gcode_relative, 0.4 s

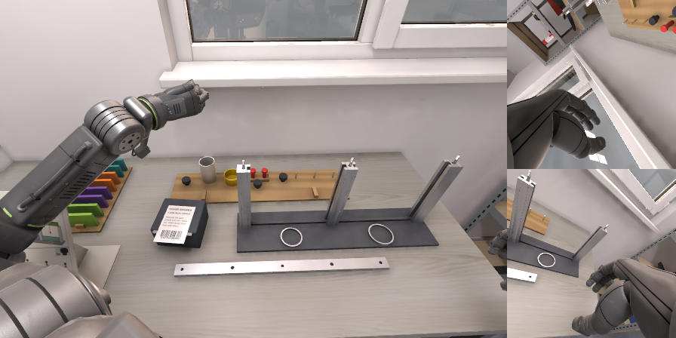R 488 -186 235, 1 2 -100, 100 9 1, 46, tips 12 10 105, 20 69 106, 5 69 106, -8 34 56, -18 33 50. L 499 451 356, 81 58 -9, -58 81 -2, 17, tips 13 -24 104, 20 -54 106, 5 -54 105, -8 -34 56, -18 -33 50. Base. Head 32 41. Camera 124 45 603, 63 40 -66, 53 -85 0

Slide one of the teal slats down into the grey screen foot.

T1 G91 G1 X0.0 Y0.0 Z0.0 A0.0 B0.0 C0.0 S46.6
T2 G91 G1 X-13.3 Y17.6 Z-25.1 A-1.1 B0.6 C4.7 S17.3
